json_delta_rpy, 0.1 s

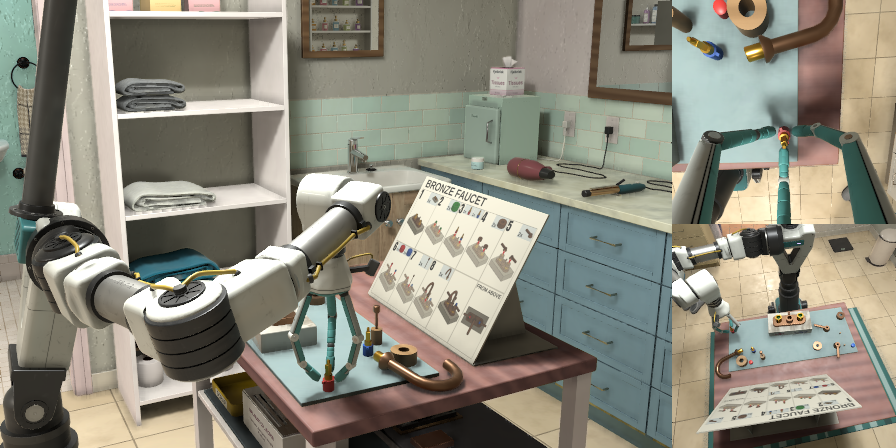R 434 -364 41, 0 0 -100, -52 -85 0, 27, tips 0 -20 199, 17 10 200, -18 10 199. Base. Camera -34 -1403 581, 41 88 -25, 91 -42 -1

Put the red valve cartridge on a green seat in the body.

{"arm": {"grip": 0.15, "index": {"index_x": -1.5, "index_y": -0.5, "index_z": 0.0}, "middle": {"middle_x": 1.1, "middle_y": -0.6, "middle_z": 0.0}}}
